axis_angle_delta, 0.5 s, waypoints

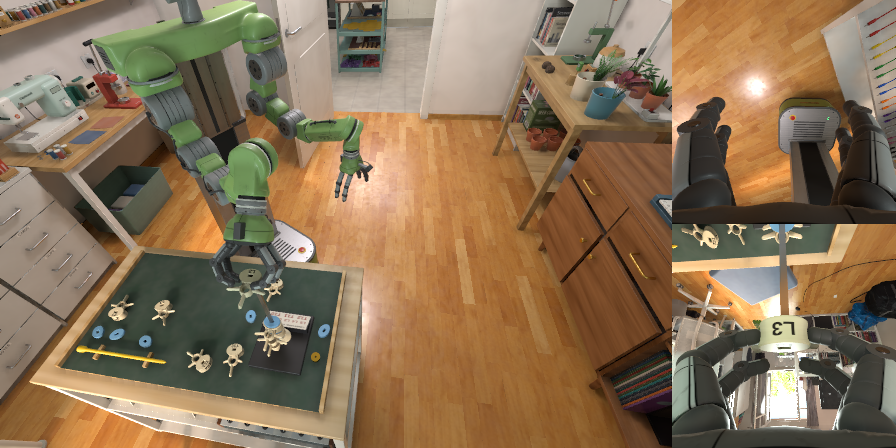R 680 -428 355, 33 -59 -73, 88 48 1, 43, tips 18 -29 131, 18 30 131, -18 24 130, -18 -24 129. L 469 195 94, 0 0 -100, 0 -100 0, 126, tips 18 74 147, 18 -74 147, -18 -74 147, -18 74 147. Base. Camera 1051 -551 877, -47 51 -72, 77 63 -6

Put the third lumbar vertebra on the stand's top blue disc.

right position: 0.0 0.1 -11.6; rotation: -0.04 0.79 -0.61 0.2; gripper: 2.8; thumb: 0.0 0.4 -0.1; index: -0.1 -0.5 -0.1; middle: 0.0 -0.1 0.0; ring: 0.0 0.1 0.0
left position: 0.0 0.0 0.0
base: 0.0 0.0 0.0
